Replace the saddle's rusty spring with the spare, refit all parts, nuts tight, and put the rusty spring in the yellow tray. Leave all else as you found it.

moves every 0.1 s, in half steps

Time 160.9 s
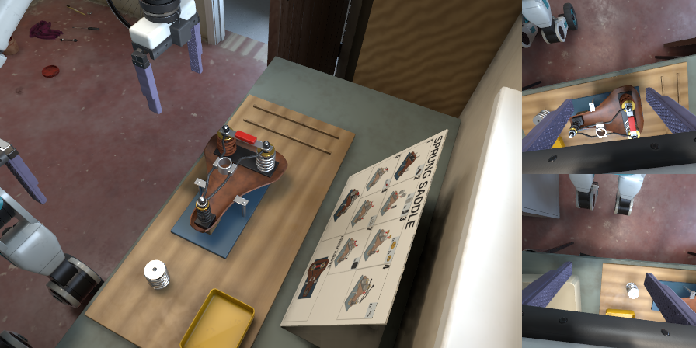C554 R404647321500600500551500586128e352593268 L461650405500600500550500586128e401598448

hold
R500496500 L500496500
R500484500e500484500 L500484500e500484500
R500468500e500466500 L500468500e500466500
R500454500e500456500 L500454500e500456500
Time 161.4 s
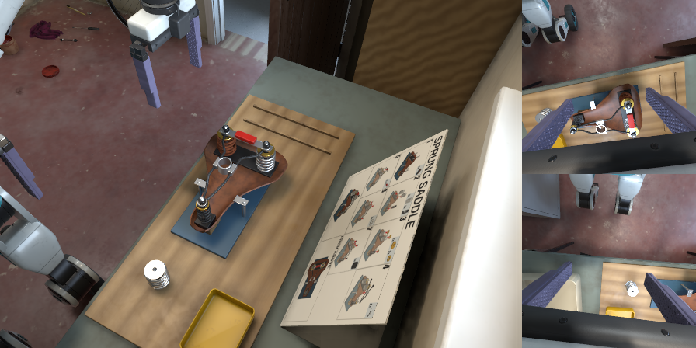C554 R404642321500600500551500586128e352589268 L461645405500600500550500586128e401594448

R500446500e499454502 L500446500e499452497
R500450500e499456502 L500450500e499454497
R500460500e500458500 L500458500e500458500
R500460500e500458500 L500460500e500458500
R500458500e500458500 L500460500e500458500
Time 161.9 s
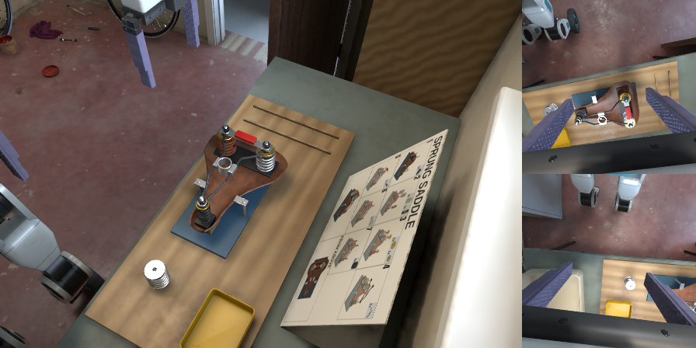C554 R404629321500600500551500586128e352577268 L461632405500600500550500586128e401581448

R500458500e500458500 L500458500e500460500
R500466500e501462498 L500466500e501462503
R500480500e501470496 L500480500e500472504
hold
hold
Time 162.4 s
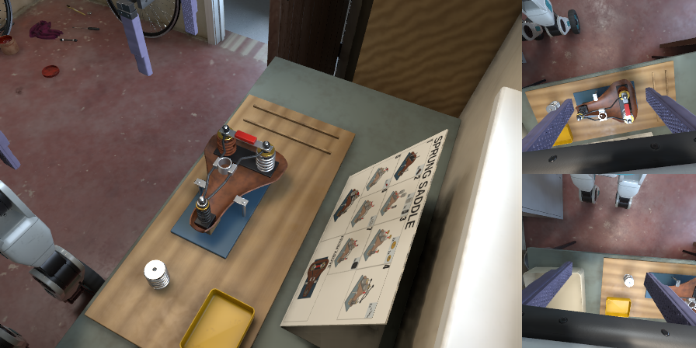C554 R404624321500600500551500586128e352568268 L461626405500600500550500586128e401573448

hold
hold
hold
B503500497
B515500489
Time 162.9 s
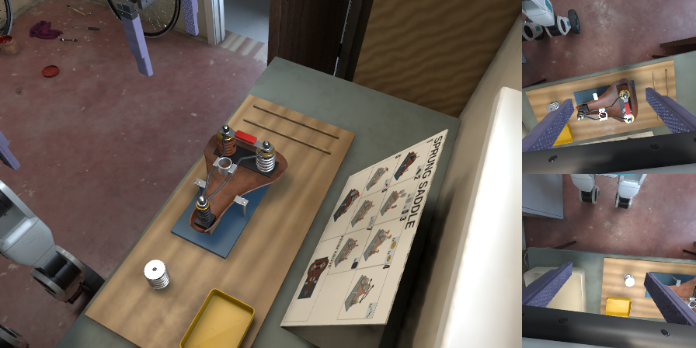C554 R404623320500600500551500586128e352568268 L462626404500600500551500586128e401573448

B531499478
B543499469
B548499466
R501500498 L501500498 B544499469
B532499477
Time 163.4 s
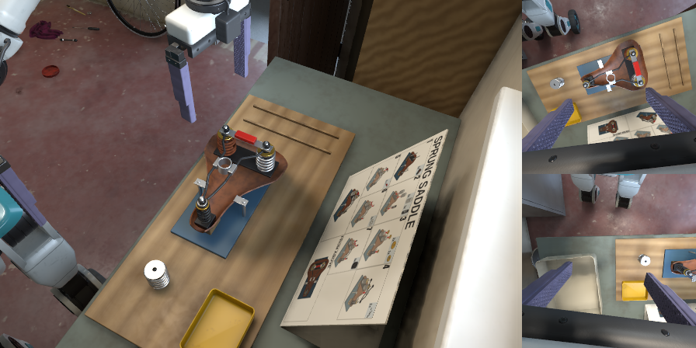C554 R420624297500600500561500580128e361568253 L486626374500600500560500580128e429573427

B515499489
hold
hold
hold
L502502499
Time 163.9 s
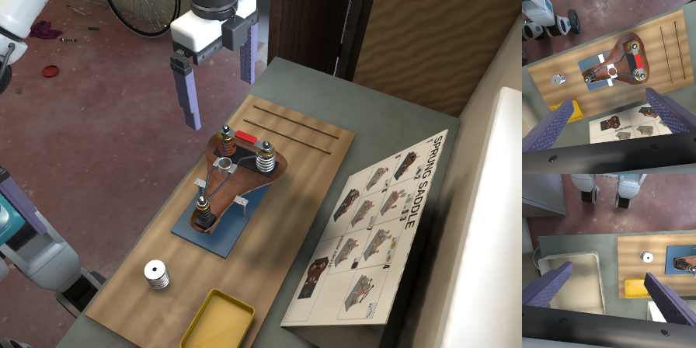C554 R420623296500600500561500579128e362568250 L487626372500600500561500579128e433573422

hold
hold
hold
hold
hold
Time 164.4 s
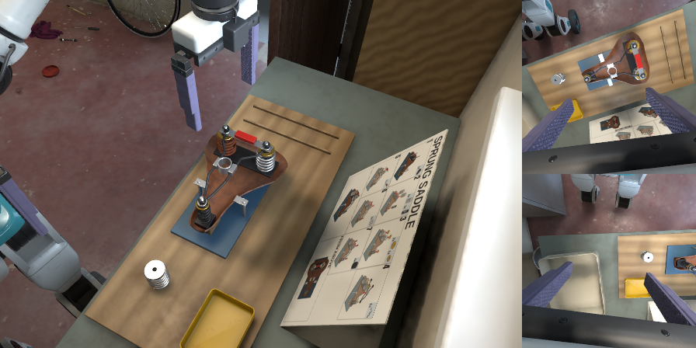C554 R420623296500600500561500579128e362568250 L487626372500600500561500579128e433573422

L500500502
L500500508500504500500
L502500517500508498500
L502500525500512498500e488502514
L502500533500516498500e485500517
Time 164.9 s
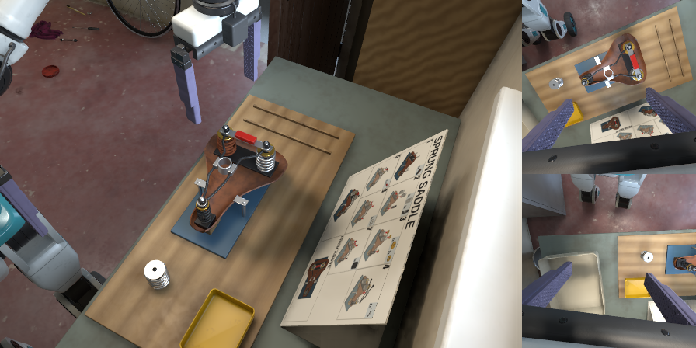C554 R420623296500600500561500579128e362569250 L487626376501600500567499575128e432574425

L502502542500520498500e484506523
L502506550502524499500e483512527
L501508554502530499500e480516530
L498512555502534499500e478518532
L494516556502538499500e477522533
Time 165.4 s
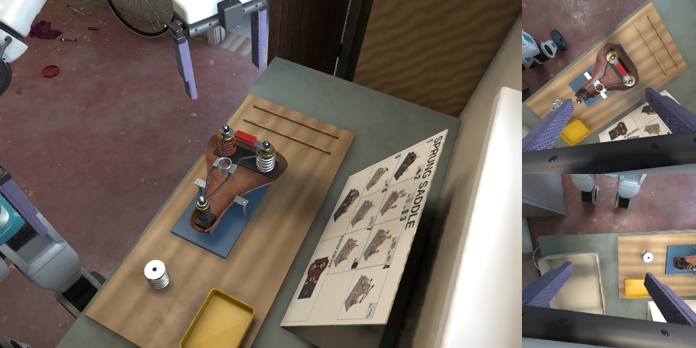C554 R420623296500600500561500579128e362569250 L487629390503600500584497554128e427578432

L494522558502542500500e479528534
L493526554500546500500e482532532
L492532549500550502500e482534531
L489536543501554502500
L489540534501558502500
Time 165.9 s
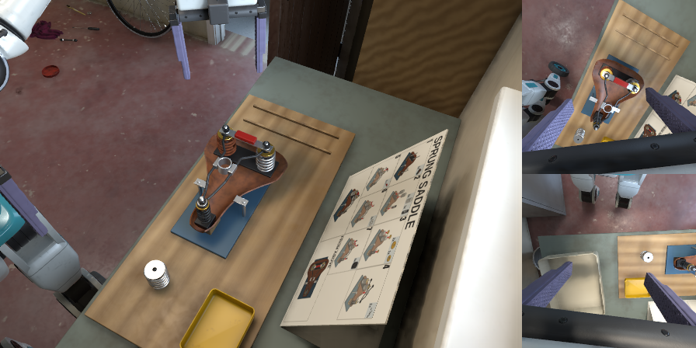C554 R420623296500600500561500579128e362569250 L485637404502600498600498509128e422588441

L489542526500562502500e495544521
L491544518500564502500e498546518
L494544509500564502500e503542511
L496542501500564502500e506544508
L497538495500566500500e509542504
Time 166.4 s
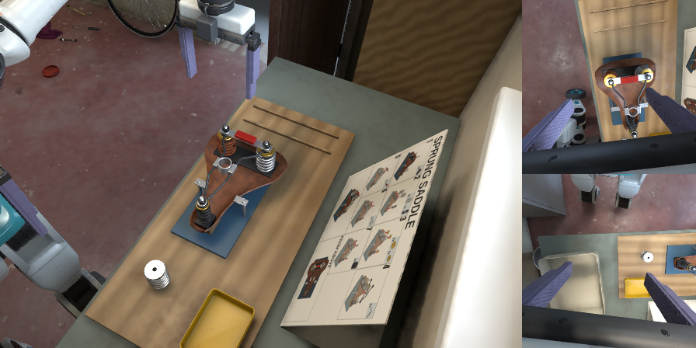C554 R420623296500600500561500579128e362569250 L483649407499600497587499450128e421600446

L498534491500566500500e512538501
L499528487500562500500e513534499
L502524482500558498500e516530496
L502522482500556498500e514524495
L502518482502550499500e516524494
